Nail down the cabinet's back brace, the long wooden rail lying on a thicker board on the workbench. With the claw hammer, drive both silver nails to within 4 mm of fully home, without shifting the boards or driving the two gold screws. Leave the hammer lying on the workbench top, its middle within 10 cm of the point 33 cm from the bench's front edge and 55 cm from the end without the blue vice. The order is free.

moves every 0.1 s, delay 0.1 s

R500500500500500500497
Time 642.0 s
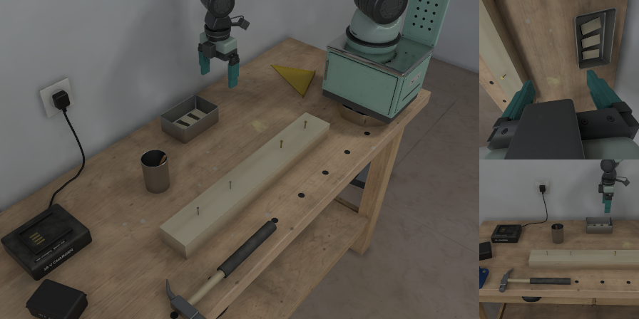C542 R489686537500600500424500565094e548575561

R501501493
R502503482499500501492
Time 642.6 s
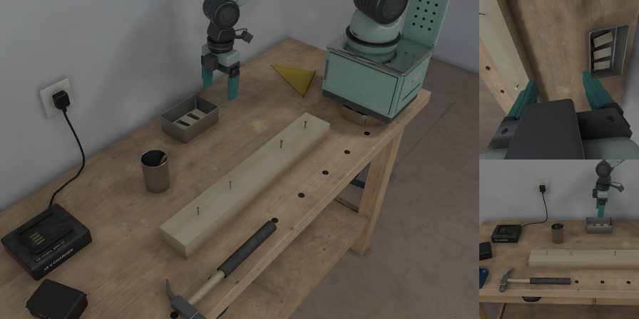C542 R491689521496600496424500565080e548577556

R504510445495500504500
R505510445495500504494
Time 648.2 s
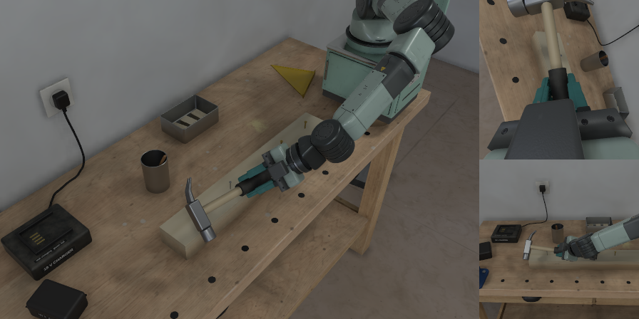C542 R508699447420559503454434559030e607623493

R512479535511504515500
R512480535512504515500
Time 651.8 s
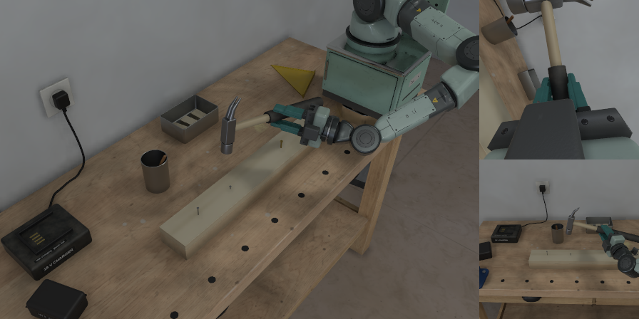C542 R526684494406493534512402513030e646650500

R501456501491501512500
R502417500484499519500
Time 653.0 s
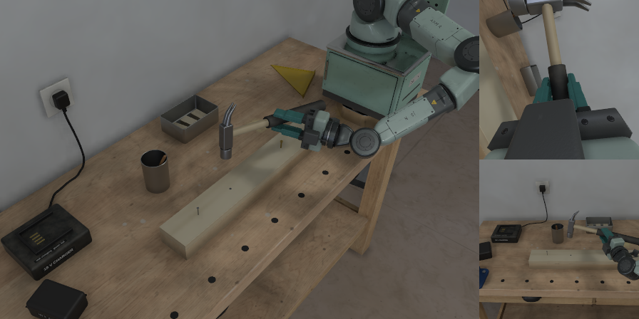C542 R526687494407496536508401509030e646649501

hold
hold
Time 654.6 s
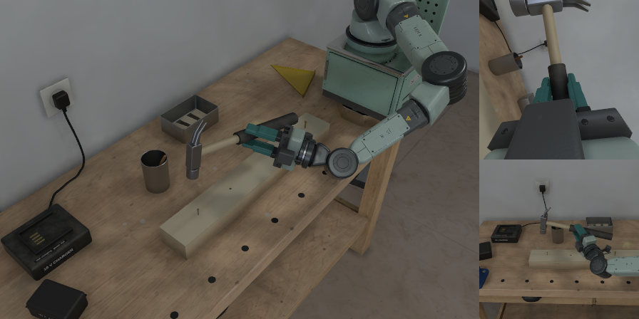C542 R507679470405483527518402504030e626656494

R501558502512500487500
R501454501490499512500
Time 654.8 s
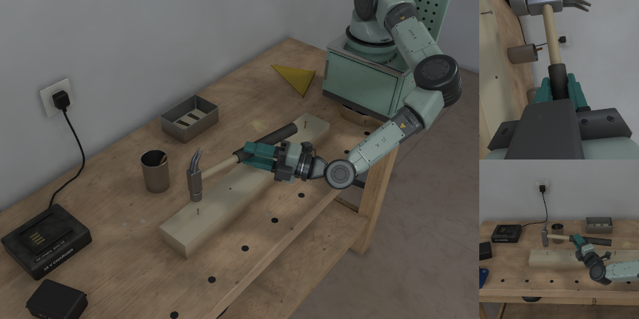C542 R507702470404498526499401488030e621659493

R501417500484499519500e521482501
R501438501487500517500e513494502
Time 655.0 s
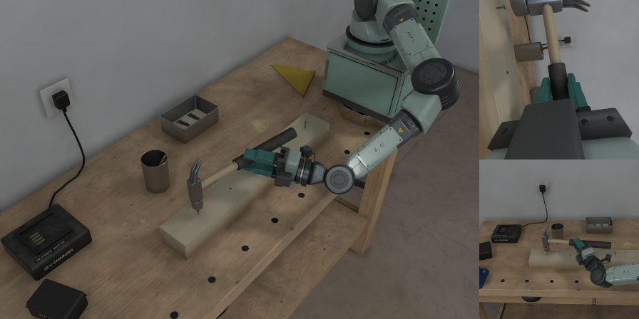C542 R507695470403493525506400493031e624659493

R500535500507501493500e493511500
R500608499522501474500e475521498
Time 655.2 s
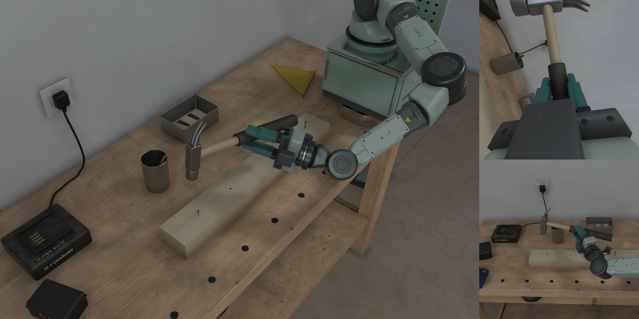C542 R508681470405483526519402504030e626657494

R501558501511500487500e488513500
R500452501490499513500e515493502
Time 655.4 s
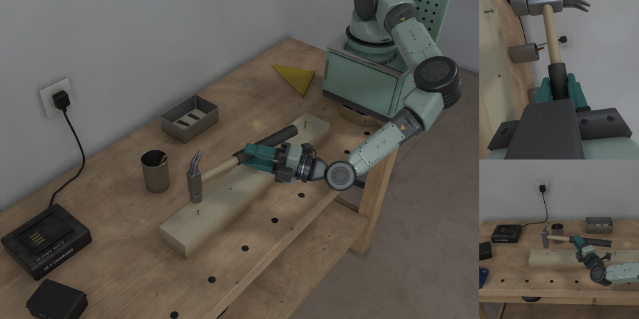C542 R508704470403498526499401487031e621661493

R501417500484499519500e521481501
R501425501484500520500e514489501
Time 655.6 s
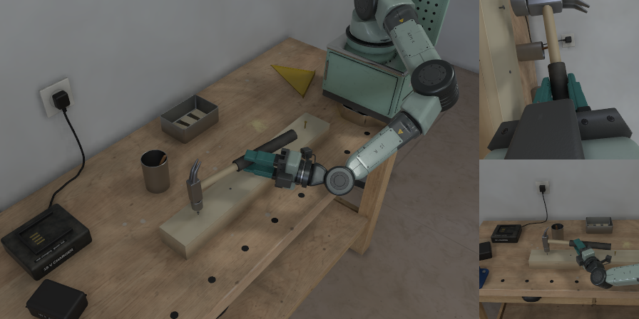C542 R508697470404493525506400493031e624660494

R501460501491501511500e506497501
hold
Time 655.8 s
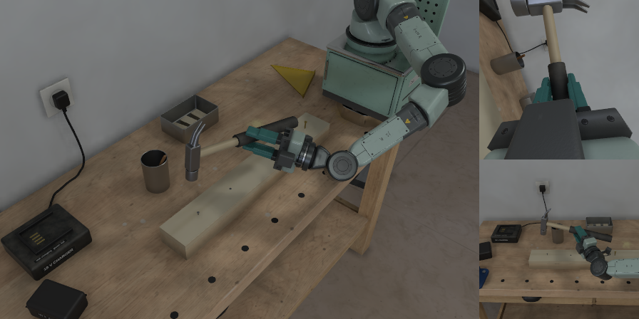C542 R508681470405482527520402506030e627657494

R500498500500500501500
R500499500
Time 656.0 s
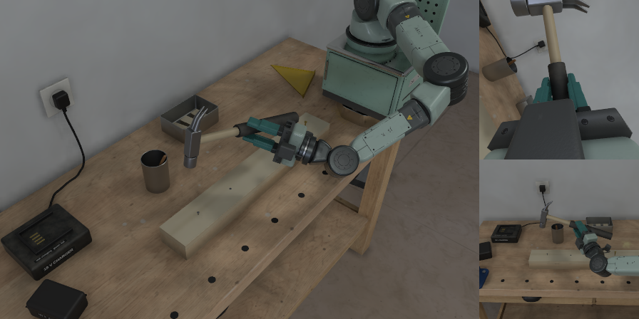C542 R508677471406480528523403509030e627657494

R500499500500500502500
R500499500501498503500
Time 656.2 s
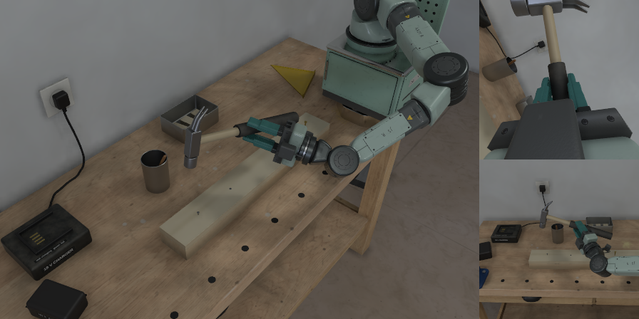C542 R508677470406480528523403508030e627657494

R500510500505496500500
R499573499517497484500
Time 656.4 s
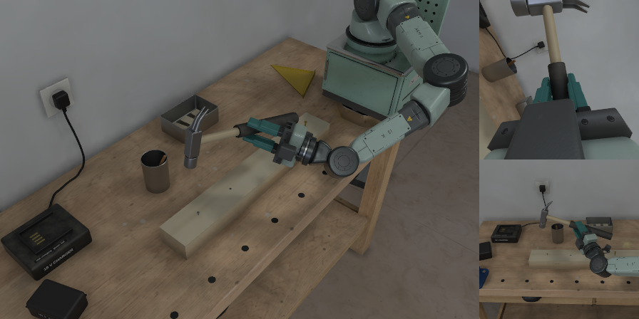C542 R508677470406479527524403508030e628658494

R499623499526499471500
R501559501512499487500
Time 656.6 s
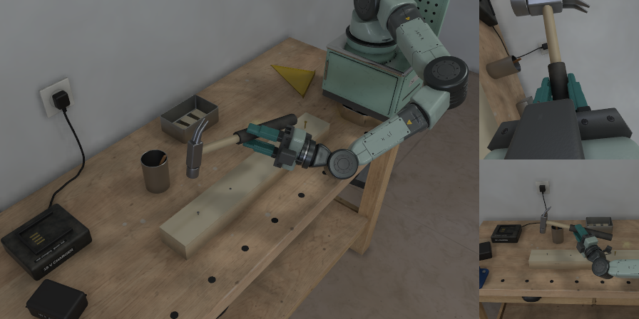C542 R508688470404485522515401498030e627661495

R501455501491498512500
R502414500484499520500
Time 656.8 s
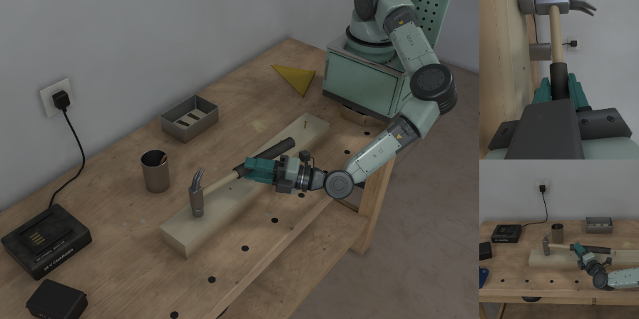C542 R508707471402494521503401487031e624666495

R502435501486500517500
R500532500506500494500
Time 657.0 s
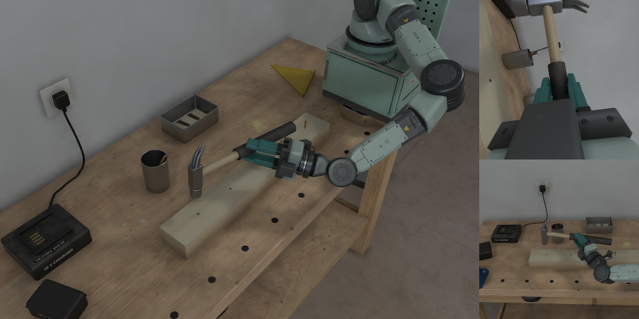C542 R508688470403484521516401498030e628662495

R499608499523500474500
R500557501513500486500
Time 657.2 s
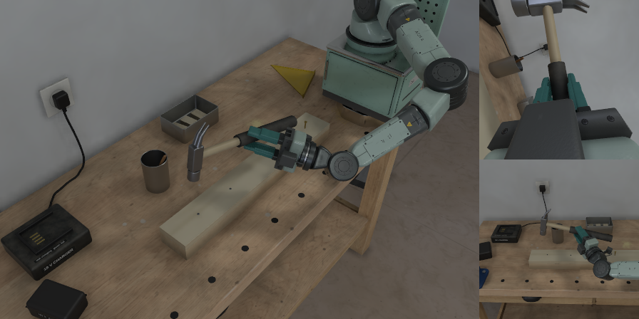C542 R508689470403485521515401498030e628662495

R501455500493499511500
R502431500489498514500
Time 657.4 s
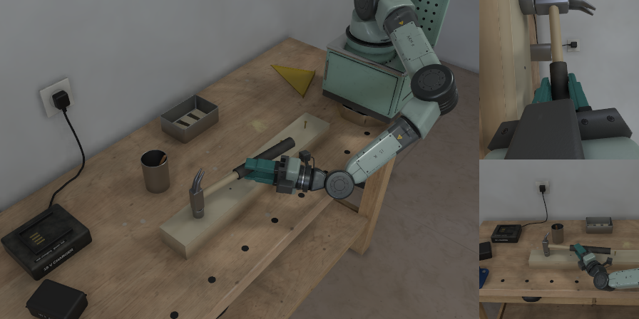C542 R508707470402494519503401486031e624666495

R502455501491499511500
R501480501
